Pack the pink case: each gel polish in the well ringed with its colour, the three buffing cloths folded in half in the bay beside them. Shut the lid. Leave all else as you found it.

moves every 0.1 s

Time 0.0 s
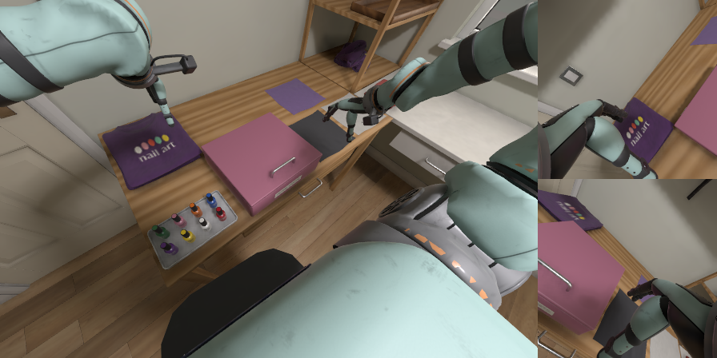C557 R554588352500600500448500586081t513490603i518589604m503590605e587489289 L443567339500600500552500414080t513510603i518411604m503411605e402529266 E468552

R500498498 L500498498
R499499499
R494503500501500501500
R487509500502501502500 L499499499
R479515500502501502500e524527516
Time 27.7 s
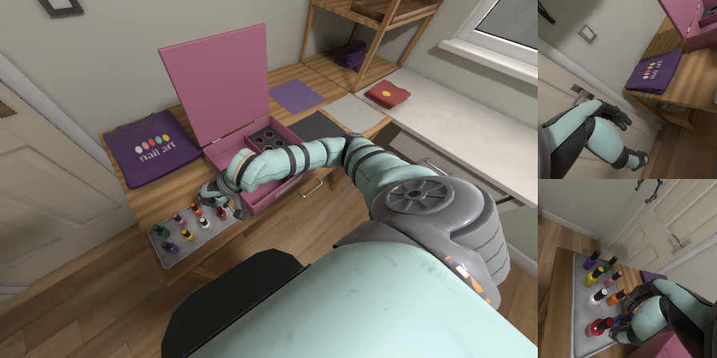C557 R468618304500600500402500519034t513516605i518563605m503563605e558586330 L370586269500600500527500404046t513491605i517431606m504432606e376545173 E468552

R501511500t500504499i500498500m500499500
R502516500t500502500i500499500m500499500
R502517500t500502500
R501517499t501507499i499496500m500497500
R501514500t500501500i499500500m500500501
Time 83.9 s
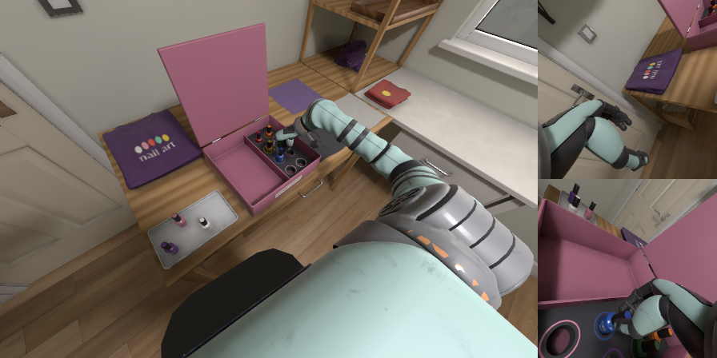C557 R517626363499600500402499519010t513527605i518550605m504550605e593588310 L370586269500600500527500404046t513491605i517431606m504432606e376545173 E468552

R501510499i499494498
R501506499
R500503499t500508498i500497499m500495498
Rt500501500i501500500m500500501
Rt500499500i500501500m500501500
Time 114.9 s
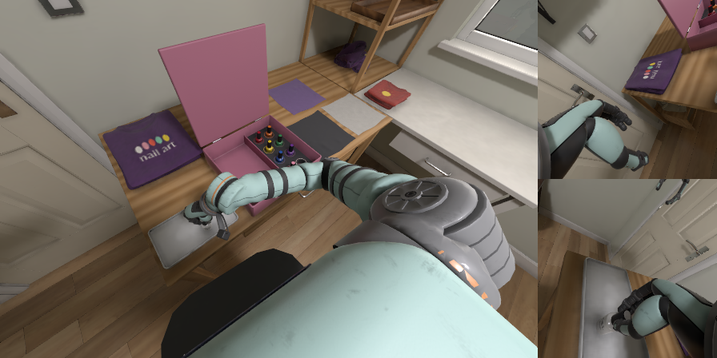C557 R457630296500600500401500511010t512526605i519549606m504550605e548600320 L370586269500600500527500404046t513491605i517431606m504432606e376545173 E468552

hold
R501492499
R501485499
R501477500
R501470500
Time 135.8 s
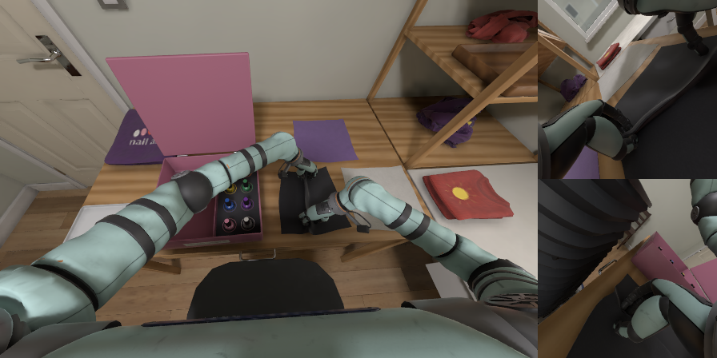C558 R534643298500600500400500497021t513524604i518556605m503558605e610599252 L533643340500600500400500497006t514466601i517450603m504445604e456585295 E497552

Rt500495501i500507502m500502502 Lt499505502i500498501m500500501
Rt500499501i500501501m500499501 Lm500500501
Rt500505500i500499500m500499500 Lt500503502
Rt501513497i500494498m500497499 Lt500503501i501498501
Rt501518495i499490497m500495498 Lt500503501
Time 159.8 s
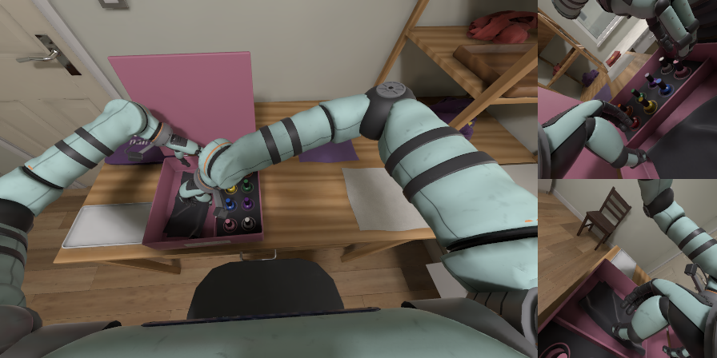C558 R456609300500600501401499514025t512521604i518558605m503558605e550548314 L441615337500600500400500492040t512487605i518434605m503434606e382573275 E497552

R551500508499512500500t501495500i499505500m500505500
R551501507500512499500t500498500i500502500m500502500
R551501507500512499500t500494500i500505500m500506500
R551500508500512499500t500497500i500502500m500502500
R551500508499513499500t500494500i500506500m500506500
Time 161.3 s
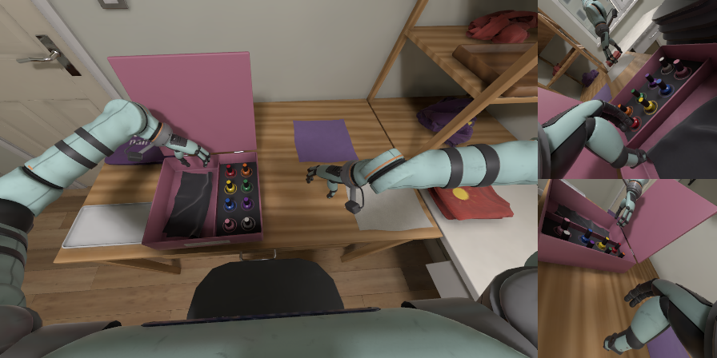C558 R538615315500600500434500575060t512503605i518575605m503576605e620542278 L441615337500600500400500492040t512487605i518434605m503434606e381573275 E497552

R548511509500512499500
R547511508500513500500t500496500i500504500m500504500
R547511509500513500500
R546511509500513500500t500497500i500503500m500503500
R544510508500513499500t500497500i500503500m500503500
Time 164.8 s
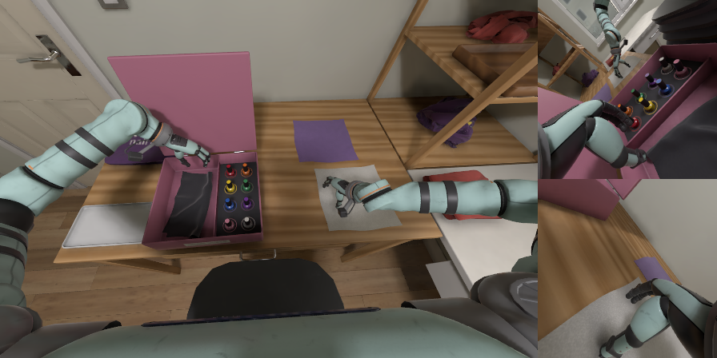C558 R553643322500600501468500595075t513496605i518583605m503584605e621561275 L441615337500600500400500492040t512487605i518434605m503434606e381573275 E497552

R467500496
R467500496
R467500497
R467500497e479516518
R467500497e478515518
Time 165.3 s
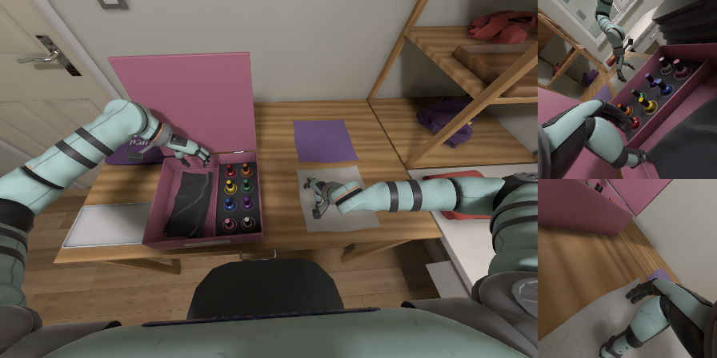C558 R536644321500600501468500595075t513496605i518583605m504583605e612570283 L441615337500600500400500492040t512487605i518434605m503434606e381573275 E497552

R468500497e477516516
R468500496m500499501e476516515
R468500497e475515514
R471500497e477514512
R475500497m501500501e479512510
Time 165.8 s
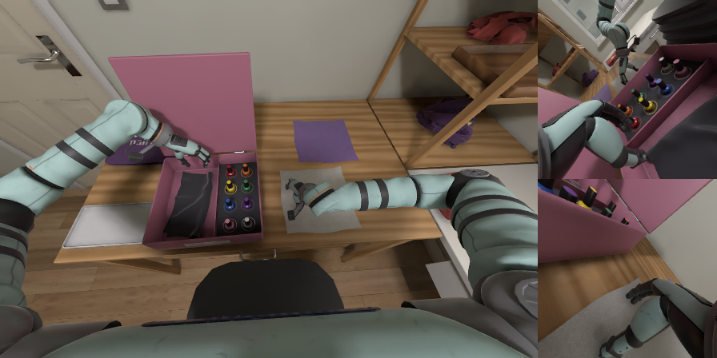C558 R519643320500600501468499595075t513496605i518583605m503583605e600579291 L441615337500600500400500492040t512487605i518434605m503434606e381573275 E497552

R479500498e482509508
R483500498e485507507
R487501498e488505505
R491501498m501500500
hold
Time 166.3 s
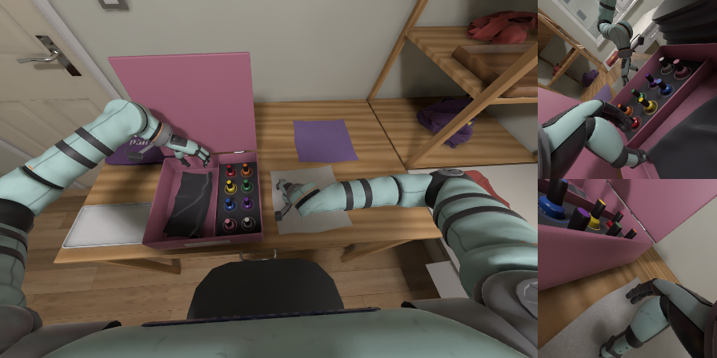C558 R512643320500600501468499595075t513496605i518583605m503583605e593582294 L441615337500600500400500492040t512487605i518434605m503434606e381573275 E497552

hold
hold
R500494498
R500488498t500503500i500497500m500497500
R500480500t500505500i500495500m500496500
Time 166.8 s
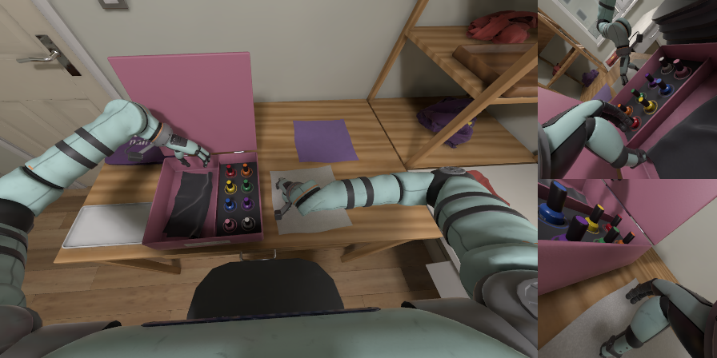C558 R512640320500600500468500595071t513498605i518581605m504582605e593581294 L441615337500600500400500492040t512487605i518434605m503434606e381573275 E497552

R500475499i500495500m499494500
R501475499t500504500i500495500
R501477499t500504500i500495500m500495500
R501486499t500504500m500496500e500490505
R500495499t500506500i500497500m500498499
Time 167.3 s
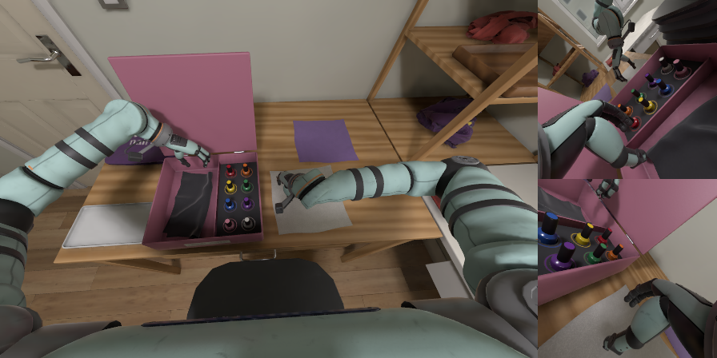C558 R512630320500600500468500595057t513504605i518574605m503574605e594576297 L441615337500600500400500492040t512487605i518434605m503434606e381573275 E497552

Rt500501500i500499500m500498500
Rt500505500i500496500m500498500
Rt500499500i500501500m500499500
Rt500499500i500501500
R500499499
hold
R500499500
hold
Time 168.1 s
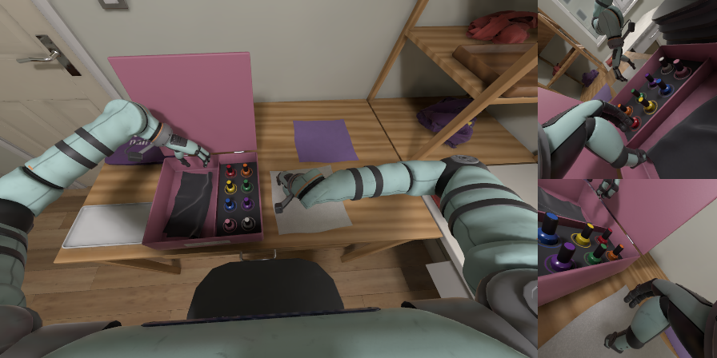C558 R512630320500600500468500595055t513506605i518573605m503573605e593575297 L441615337500600500400500492040t512487605i518434605m503434606e381573275 E497552

hold
hold
hold
R502500497499498499500e501502498
R505502494496494497500e504505495
R508504491494490494500e507508492
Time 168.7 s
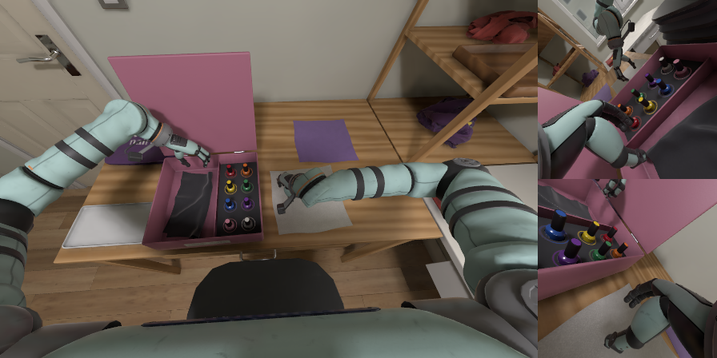C558 R513631318504600496462505592055t513506605i518573605m503573605e594576296 L441615337500600500400500492040t512487605i518434605m503434606e381573275 E497552

R512505488493487493500e509510489
R515506486491482493500e512511485
R516506484489478494500e514513481
R517505483489475496500e515513478
R519503482491472498500e516513476
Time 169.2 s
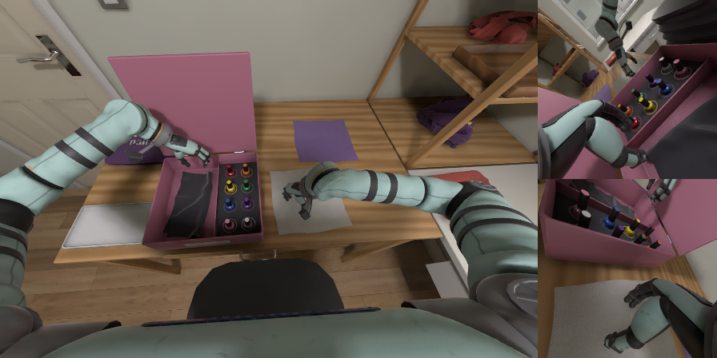C558 R522635310519597483431525568055t513506605i518573605m503573605e601583287 L441615337500600500400500492040t512487605i518434605m503434606e381573275 E497552

R519501483492469501500e516512475
R519499484494469504500e516511473
R519497486497470507500e516509472
R517495488500471510500e515507473
R516494491502474511500e513505475
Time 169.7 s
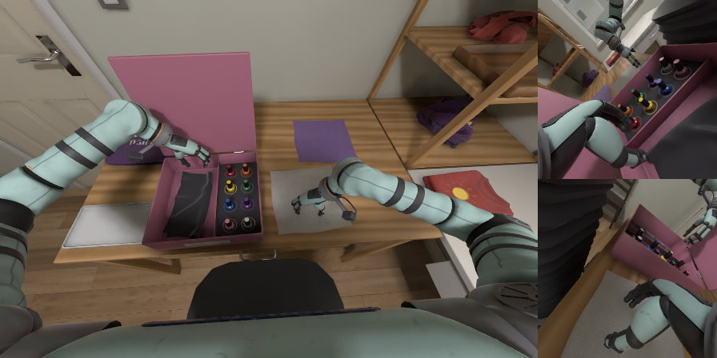C558 R531634302515598488403517518055t513506605i518573605m503573605e610588271 L441615337500600500400500492040t512487605i518434605m503434606e381573275 E497552

R514494494504478511500e511503478
R512494495505482510500e509502481
R509494496506485508500e507501485
R507495498505489507500e505501489
R504496499503494504500
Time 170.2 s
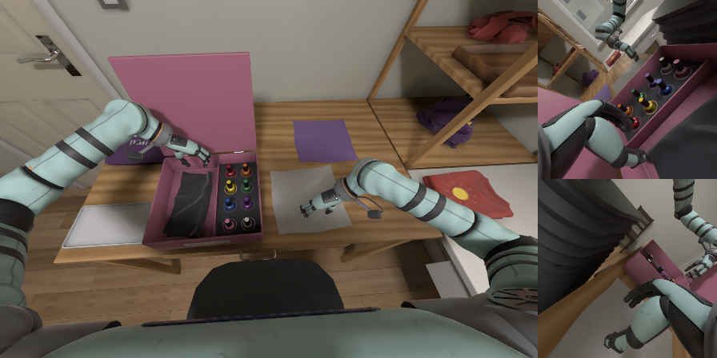C558 R536631301500600499400500490055t513506605i518573605m503573605e615589261 L441615337500600500400500492040t512487605i518434605m503434606e381573275 E497552

R502498499
L500498499
R500499499500500500500
hold
Ri500499500m500499500
Rt500504500i500495500m500495500 L504496498
L510492498
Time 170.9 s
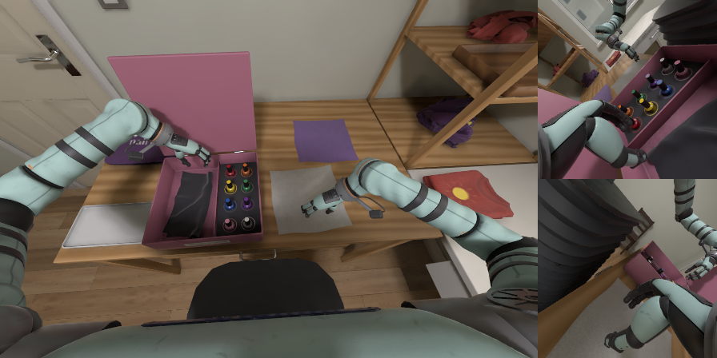C558 R536631301500600500401500489050t513507605i518570605m503570605e616589260 L442614336500600500400500492040t512487605i518434605m503434606e381573275 E497552

Rt500504500i500495500m500495500 L518487498
Rt500504500 L525483497
Rt500504500i500497500 L534483498i500499500
Rt500499500i500499500 L543486499
Rt500501500i500501500 L548490501500499499500
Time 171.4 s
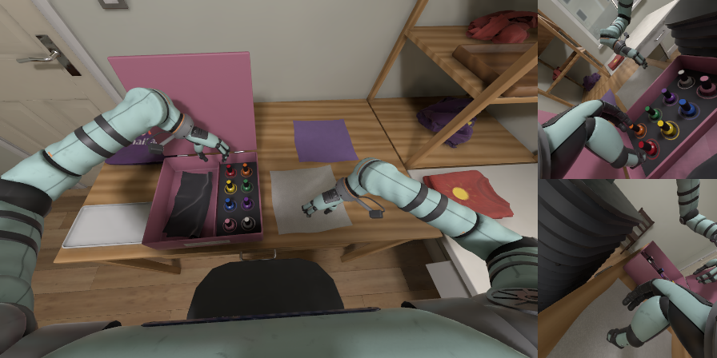C558 R536631301500600500401500489043t513511605i518566605m503567605e616589260 L460607336500600500400500492041t512487605i518434605m503434606e387571283 E497552

Ri500501500 L550495503t500501500
L550499504500499500500
L549499504
L549499504
L549499504
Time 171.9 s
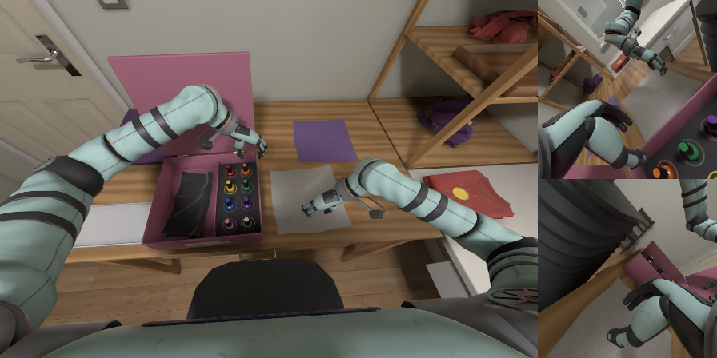C558 R536631301500600500401500489042t513512605i518567605m503567605e615589260 L488607338499600500400499491042t512488605i518434605m503434606e404572295 E497552

L549500504
Rt500499500i500501500m500501500 L549500504501499499500
R499499499t500494500i500506500m500506500 L549500504
R499501499t500499500i500501500m500501500 L548502504
R500503499t500497500i500503500m500503500 L545511504500499500500
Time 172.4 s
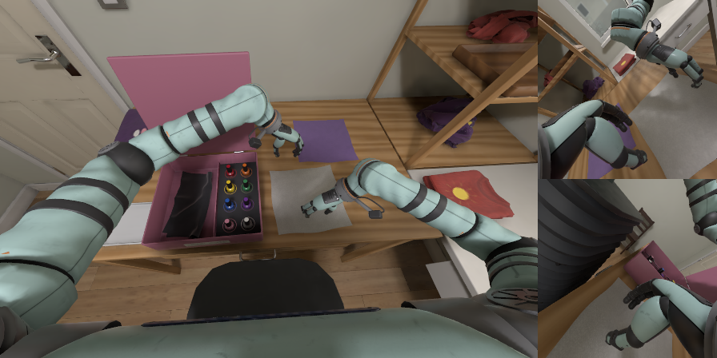C558 R536632301500600500401500489048t513509605i518569605m503569605e615589260 L515608341500600499400500490042t512488605i518434605m503434606e428571303 E497552

R500505499t500500499i501500500m500501500 L540522505
R499507499t500499500i500501500m500501500 L531532505501499499500
R499509499t500501500i500499500m500499500 L520540505
R499510499t500504500i500498500 L512542504
R498509498t500501500i500499500 L507539504
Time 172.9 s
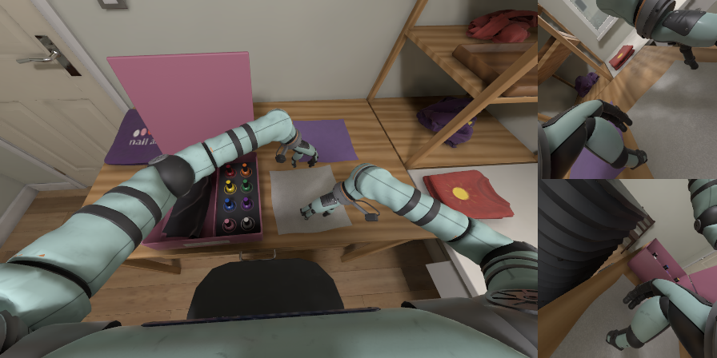C558 R536637301500600500401500489046t513511604i518569605m503570605e614592259 L529628344500600499401500489042t512488605i518434605m503434606e447578300 E497552

R499508499t500502500i500499500m500499500 L505533503
R500507499t500508500i500494500m500497500 L504526502
R499505499t500501500i500498500 L503520501
R499503499 L502514500
R499504499i500501500 L500510500
